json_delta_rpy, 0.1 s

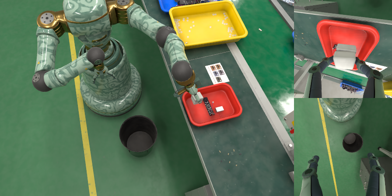R 358 4 743, 0 0 -100, 0 100 0, 83, tips 0 -50 96, 0 49 97. L 597 339 847, 21 41 -88, -97 1 -23, 30, tips 0 24 96, 0 -17 97. Camera 905 66 1577, -44 11 -89, 26 97 -1

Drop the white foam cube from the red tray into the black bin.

{"left": {"position": {"x": -0.3, "y": -0.1, "z": 0.7}, "grip": 0.17}}
